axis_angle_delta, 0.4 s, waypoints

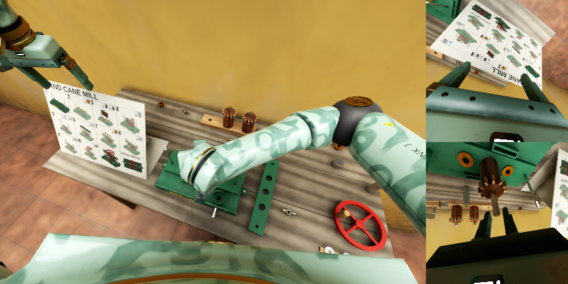R 381 60 192, 62 17 -77, -25 97 1, 25. L 484 425 340, 15 1 -99, -1 100 1, 110. Base. Camera 125 5 622, 57 4 -82, 6 -100 0

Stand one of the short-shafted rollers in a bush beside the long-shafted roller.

right position: 5.0 -1.7 4.1; rotation: -0.25 0.97 0.02 3.8; gripper: 3.3
left position: 0.0 0.0 0.0
base: 0.0 0.0 0.0
